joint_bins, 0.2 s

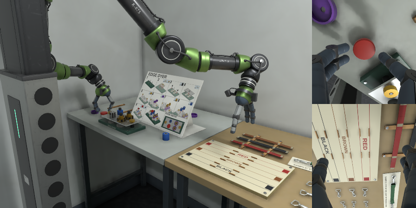R joints 41 32 53 -28 -115 -46, 442 -593 145, 0 0 -100, 100 0 0, 126, tips 0 -75 146, 12 74 147, -12 74 147. L joints 17 -15 97 38 -71 100, 379 249 46, -2 2 -100, 61 -79 -3, 51, tips 0 35 145, 12 -33 146, -12 -34 146. Torso joints 791. Base. Camera -467 -993 500, 70 66 -28, 69 -73 -1

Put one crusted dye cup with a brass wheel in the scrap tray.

128 128 128 128 128 128 255 128 128 128 128 128 128 128 128 128 126 127 137 125 99 107 104 128 128 128 128 128 128 128 128 128 128 128 128 128
